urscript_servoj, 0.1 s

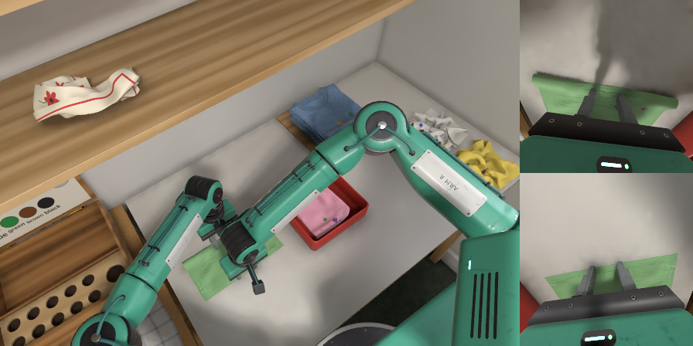R joints 110 -11 -115 89 107 -63 90, 477 180 15, 8 0 -100, -4 100 0, 40. L joints 91 38 -96 95 99 -90 -121, 585 188 16, -17 0 -98, 5 -100 -1, 40. Torso joints 472. Base. Camera 134 279 938, 52 -26 -81, -53 -84 -7
servoj([1.9227, -0.1884, -2.0009, 1.5568, 1.8721, -1.1068, 1.5768]) # right
rq_move(162) # right
servoj([1.5913, 0.6683, -1.6805, 1.6541, 1.7194, -1.5706, -2.1117]) # left
rq_move(163) # left
set_torso([0.472])
set_base([0.000, 0.000, 0.0000])

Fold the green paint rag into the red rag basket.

servoj([1.9208, -0.1956, -2.0166, 1.5537, 1.8738, -1.0905, 1.5743]) # right
servoj([1.5818, 0.6667, -1.6846, 1.6470, 1.7122, -1.5612, -2.1181]) # left
set_torso([0.474])
set_base([0.000, 0.000, -0.0003])
